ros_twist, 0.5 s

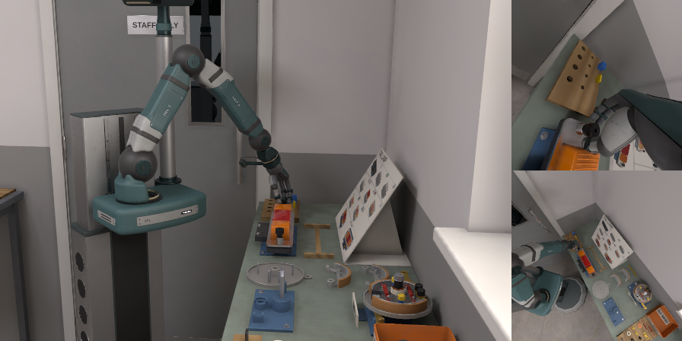R 164 490 71, 35 -8 -93, -30 93 -19, 32, tips 15 23 124, 24 70 125, 7 70 125. Base. Camera 1561 -792 627, -75 62 -23, 64 77 1

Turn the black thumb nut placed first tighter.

twist: {linear: {x: 0.002, y: 0.000, z: -0.001}, angular: {x: 0.00, y: 0.00, z: 0.00}}
gripper: {position: 0.008}
thumb: {thumb_x: 0.002, thumb_y: 0.029, thumb_z: -0.006}
index: {index_x: -0.002, index_y: -0.021, index_z: -0.003}
middle: {middle_x: -0.002, middle_y: -0.022, middle_z: -0.005}
cmd_vel: {linear: {x: 0.000, y: 0.000}, angular: {z: 0.000}}
